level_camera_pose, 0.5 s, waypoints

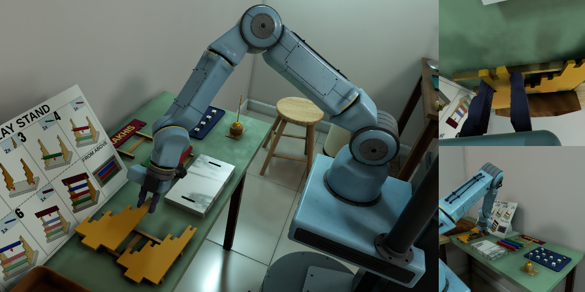R -113 661 591, -22 91 -37, 91 5 -41, 22. Base. Camera 711, 6 61 79, 100 -9 0
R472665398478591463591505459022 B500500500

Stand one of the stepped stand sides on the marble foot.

R474651405459584466590545502000
